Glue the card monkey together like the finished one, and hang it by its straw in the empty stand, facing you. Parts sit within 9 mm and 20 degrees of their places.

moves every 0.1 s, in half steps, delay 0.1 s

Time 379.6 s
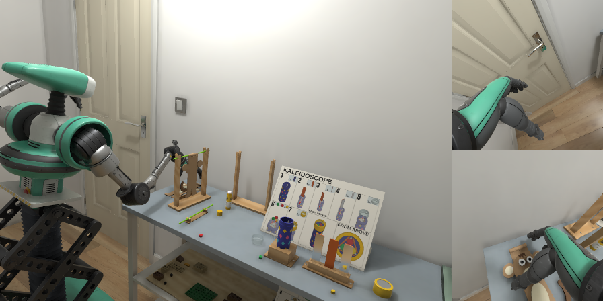C516 R461652643493591540598500518096t515488623i523605624m506606625r490540566l479539560e415637541 L285574677500600499443499418096t515512623i521394624m504394625r487393622l472396602e221564601

R500478500496506501500t500512501i500492501m500493500
R498454500494512499500t500515501i500488501m500488500e517478523
R493430493485526499500i500488500m500488500e529462535
R488418480477540498500t499503500i500497500m500495500e530448551
R479436465474548501500t499501500i500497500m500495500e522450551
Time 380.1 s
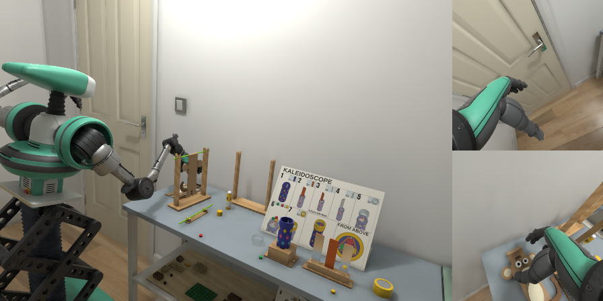C516 R460639641500595532600500500074t515504624i523592626m506593625r490540566l479539560e419630549 L285574677500600499443499418096t515512623i521394624m504394625r487393622l472396602e221564601

R473472454470554504500t500504500i500499500m500498500r500500499e504464544
R475526456469554508500t500501500i500501500m500499500r501500500e481484540
R481570467471552510500t500501500i500501500m500499500r501500500e440506546
R488600482476544511500t500498500i500499500r500499500e429512542
R493608493481536510500r499500500
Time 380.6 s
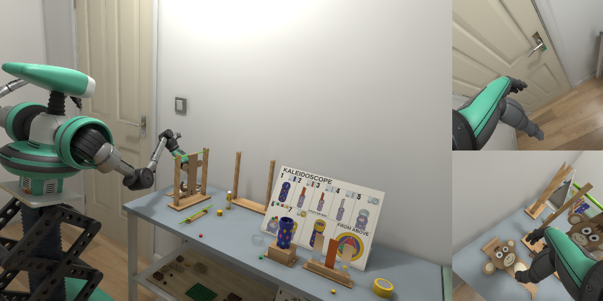C516 R455648631503600507590501456071t515505625i523592626m506591625r491540566l479539560e411627560 L285574677500600499443499418096t515512623i521394624m504394625r487393622l472396602e221564601

R498590498487526507500m500499500
R500564500491516504500
R500534500496508503500e501490508
hold
R500500500500500500500
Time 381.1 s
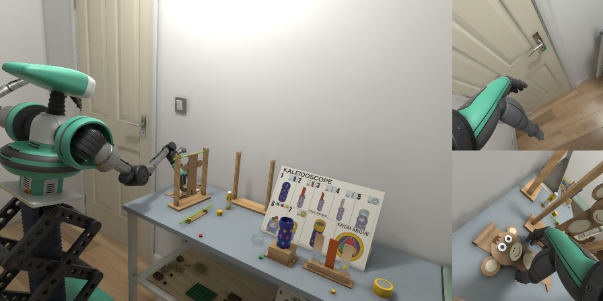C516 R454663630499600500583500444071t515504625i523590626m506590625r490540566l479539560e408625563 L285574677500600499443499418096t515512623i521394624m504394625r487393622l472396602e221564601

hold
hold
hold
R502502500
R502506498
R502508498
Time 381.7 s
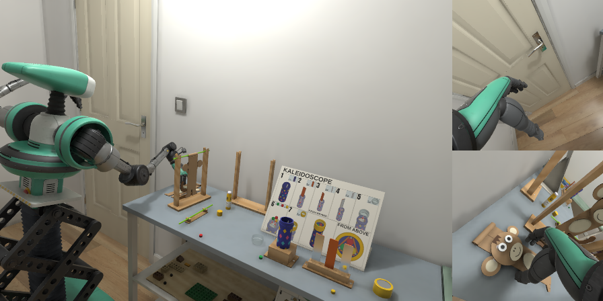C516 R454663630499600499583500444071t515504625i523590626m506590625r490540566l479539560e408625563 L285574677500600499443499418096t515512623i521394624m504394625r487393622l472396602e221564601

R500510500
R500508500
R500506500
R500504500
R500504500
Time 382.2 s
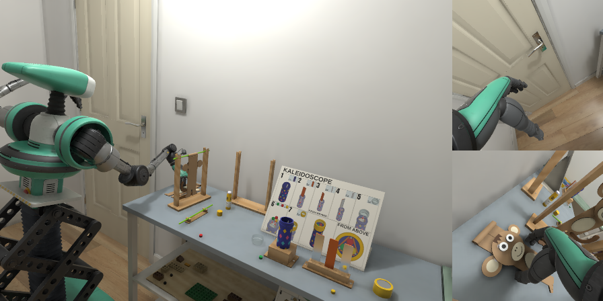C516 R454665630500600499583500444071t515504625i523590626m506590625r490540566l479539560e408625563 L285574677500600499443499418096t515512623i521394624m504394625r487393622l472396602e221564601

R500504500
R500504500
R500506500
R500500500
hold
hold
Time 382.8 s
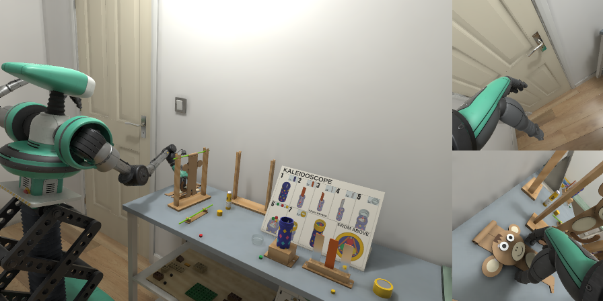C516 R454666630500600499583500444071t515504624i523590626m506590625r490540566l479539560e408625563 L285574677500600499443499418096t515512623i521394624m504394625r487393622l472396602e221564601

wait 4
R500498500
hold
hold
hold
Rt500504500i500496500m500495500
hold
Rt500504500m500495500
Rt500504500i500496500m500495500
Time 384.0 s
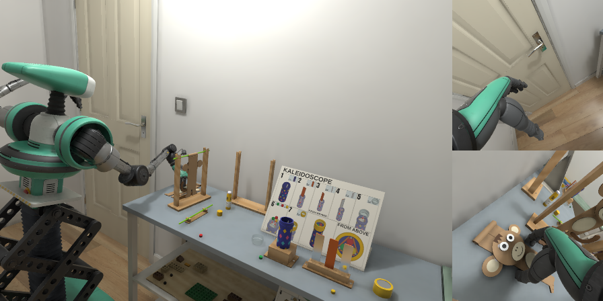C516 R454665630499600500583500444064t515507624i523587626m506586625r490540566l479539560e408625563 L285574677500600499443499418096t515512623i521394624m504394625r487393622l472396602e221564601

Rt500504500m500495500
Rt500504500i501496500m500495500
Rt500504500i501496500m500495500
Rt500504500i500496500m500495500
Rt500499500i500495500m500501500
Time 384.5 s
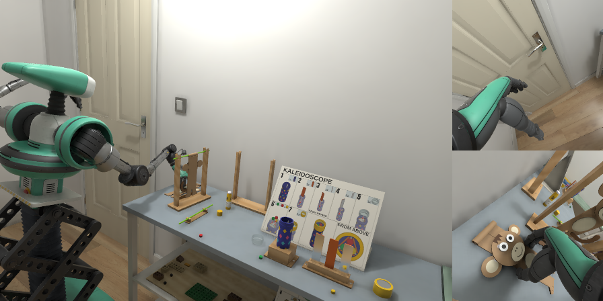C516 R454665630500600499583500444055t515511625i524582626m506580625r490540566l479539560e408625563 L285574677500600499443499418096t515512623i521394624m504394625r487393622l472396602e221564601

Ri500495500m500501500
Rt500501500i500499500m500499500
Rt500509499i499498499m500495499r500500499l500501499
Rr500500498l500501498
Ri500496499m500495499r500500497
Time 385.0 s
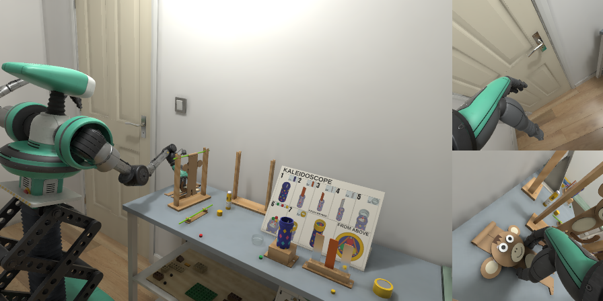C516 R454665630500600500583500444047t515515624i523578625m506577625r490540565l479539559e408625563 L285574677500600499443499418096t515512623i521394624m504394625r487393622l472396602e221564601

R500502498t501506500i500496500m500495500l500500498
Rt501507500i500496500m500495500r500501498
Rt501508499i500496500m500494499r500501498l500500498
Rt500509499r500501498
Rt500511499i500496500m500494499r500500498l501501498
Rt500512498m499493498
Rt501513498i500495499r500501498
hold
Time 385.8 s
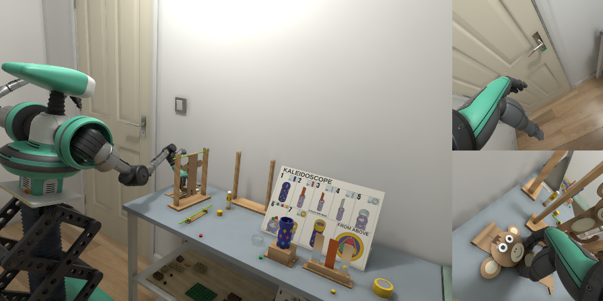C516 R454665630500600500583500444042t515517624i523573625m506575625r490542559l478541554e408625563 L285574677500600499443499418096t515512623i521394624m504394625r487393622l472396602e221564601

Rt501515497i499494499m500491498l500500499
Rt501516497r500500499
Rt501517497i499494499m500491498r500500498l500500499
Rt501518497i500493499m500490498l500501499
Rt501519496m500490497r500501498l500501499
Rt501520496i500492499l500501499
Rt501521495m499489497l500500499
hold
R500504500500498500500
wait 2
R500500500t501521495i499492498r500501499l501500499
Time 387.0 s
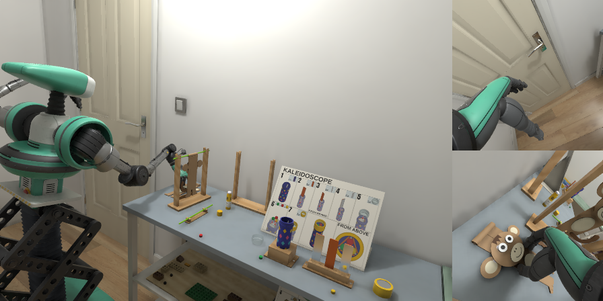C516 R454665630500600500583500444040t516519624i523573625m506575625r490543557l478541552e408625563 L285574677500600499443499418096t515512623i521394624m504394625r487393622l472396602e221564601

R500498500
R500494500
R500490500
R500486500
R500484498
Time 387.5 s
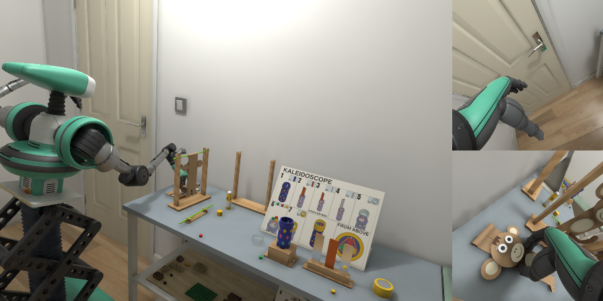C516 R454663630500600500583500445040t514519624i523572625m506575625r490543556l479541551e408625563 L285574677500600499443499418096t515512623i521394624m504394625r487393622l472396602e221564601

R500480498
R500476500
R502472500
R500474500
R500482500
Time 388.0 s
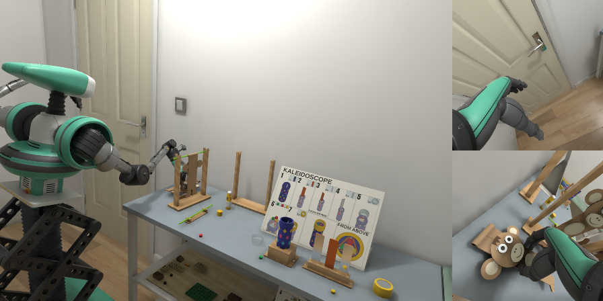C516 R454658630500600500583500444039t514519624i523572625m506575625r490543556l479541551e409624564 L285574677500600499443499418096t515512623i521394624m504394625r487393622l472396602e221564601

hold
hold
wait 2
R500484498509500494500
R497464496522498486500
R493442495534494477500
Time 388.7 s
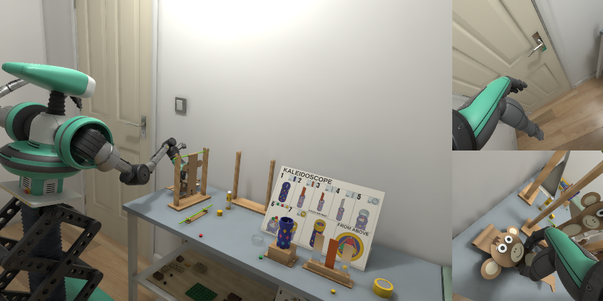C516 R455654630503600504583500445035t515521624i522567624m506577626r490543556l479541551e409626561 L285574677500600499443499418096t515512623i521394624m504394625r487393622l472396602e221564601

R485424495541494472500
R480408494547494471500
R475400495551492470500e499532453
R470392493551492468500e502526459
R464388495551494470500e498518470
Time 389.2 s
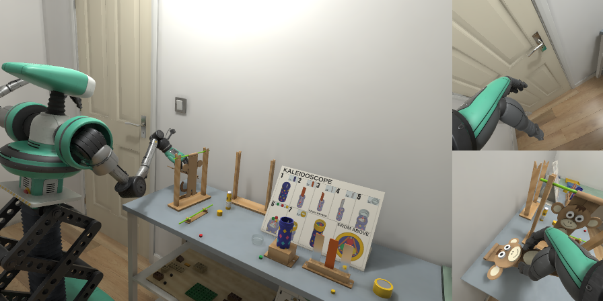C516 R451632630525586544587500450033t516523624i522565623m506578626r490543556l479541551e408636549 L285574677500600499443499418096t515512623i521394624m504394625r487393622l472396602e221564601

R461386497548494475500e497510484
R461386497546494475500e499504494
R461390497543494478500e502500500
R463390497543494478500e503496506
R463388497543494478500e506492509
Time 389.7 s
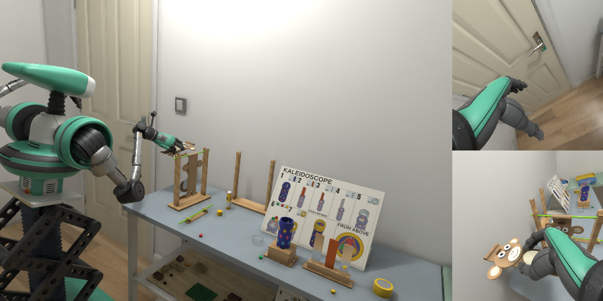C516 R441601631539553576589500455033t516523624i522565623m506578626r490543556l479541551e408637547 L285574677500600499443499418096t515512623i521394624m504394625r487393622l472396602e221564601

R464392495543496480500e507490513
R468396494541496480500e507488515
R474406493537494483500e509488513
R488428490528496487500e523484504
R500452488519498490500e538482495
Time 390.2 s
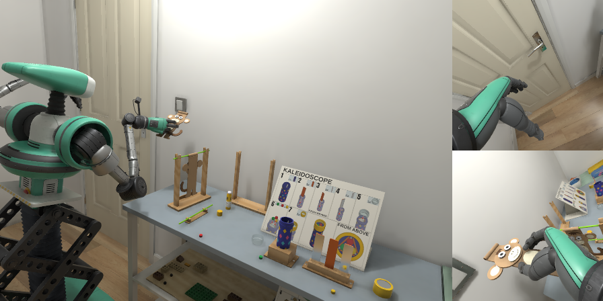C516 R434572630541515590591500459033t516523624i522565623m506578626r490543556l479541551e411633551 L285574677500600499443499418096t515512623i521394624m504394625r487393622l472396602e221564601

R504476491509498496500e529488494
hold
R500498500502500500500
hold
hold
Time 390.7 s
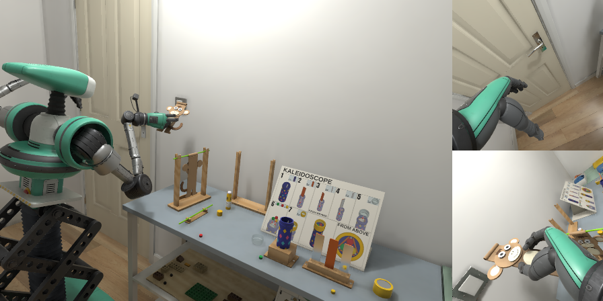C516 R434567628541508591591500459033t516523623i522565623m506578626r490543556l479541551e415632550 L285574677500600499443499418096t515512623i521394624m504394625r487393622l472396602e221564601

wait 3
R500500500
hold
hold
R500506500498500500500
R500514500496502501500
R502524500493502503500
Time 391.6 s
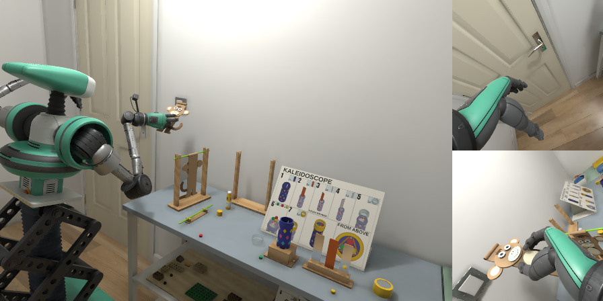C516 R434568628541509591591500459033t516523623i522565623m506578626r490543556l479541551e415632550 L285574677500600499443499418096t515512623i521394624m504394625r487393622l472396602e221564601

R502534500491504504500
R506546499487506505500
R510556500485506507500e498512480
R516566501483506507500e499512476
R518574501481508508500e497514474
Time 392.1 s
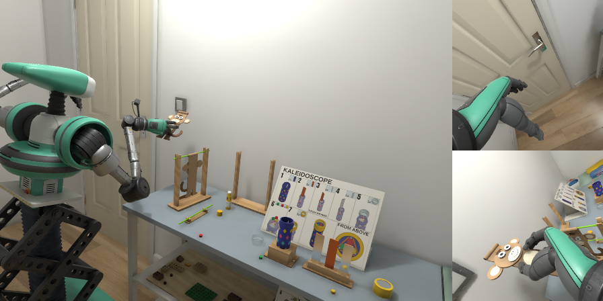C516 R435579628544519588590499456033t516523623i522565623m506578626r490543556l479541551e413635547 L285574677500600499443499418096t515512623i521394624m504394625r487393622l472396602e221564601

R520580500479508508500e495516474
R522586500477508508500e495516474
R527592501477508508500e495516474
R527592501477508508500e495514474
R527594501477508506500e494512477
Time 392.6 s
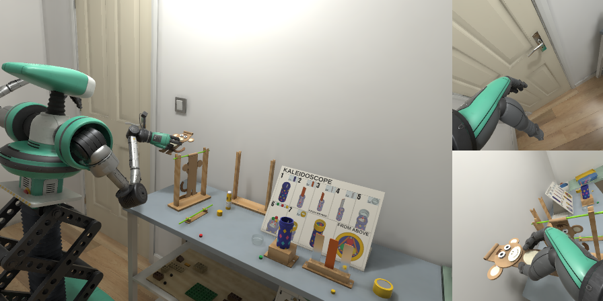C516 R442604628548540578586496449033t516523623i522565623m506578626r490543556l479541551e412639538 L285574677500600499443499418096t515512623i521394624m504394625r487393622l472396602e221564601

R527596501477508506500e494510477
R525598501479506506500e494510479
R523596502481506508500e495508483
R520592500485506505500
R518588501487504505500
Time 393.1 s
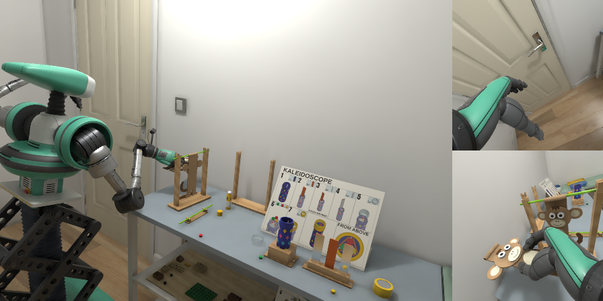C516 R448628628549556567583491446033t516523623i522565623m506578626r490543556l479541551e411641534 L285574677500600499443499418096t515512623i521394624m504394625r487393622l472396602e221564601

R514584499489504504500
R510580500491502504500
R506572501e496506489
R504562499498500500500e498504488
R502552498e496504491
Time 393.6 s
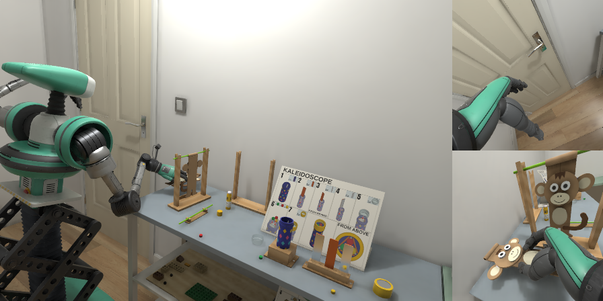C516 R451652628549563560582489444033t516523623i522565623m506578626r490543556l479541551e408644530 L285574677500600499443499418096t515512623i521394624m504394625r487393622l472396602e221564601

R500542500e495504495
R500530500
R498518500
R498508500
hold
